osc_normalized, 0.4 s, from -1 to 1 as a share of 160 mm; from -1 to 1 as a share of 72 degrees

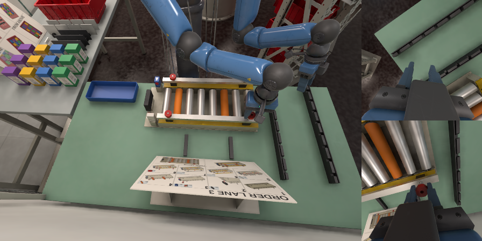R 505 173 135, 1 1 -100, 30 95 1, 29. L 396 437 128, 25 18 -95, 57 -82 0, 41. Base. Camera 777 -104 730, -44 0 -90, 12 99 -6

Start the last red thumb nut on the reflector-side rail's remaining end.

[0.000, 0.000, -0.057, -0.004, 0.004, 0.000, 0.60, 0.000, 0.000, 0.000, 0.000, 0.000, 0.000, 0.14, 0.000, 0.000, 0.000]
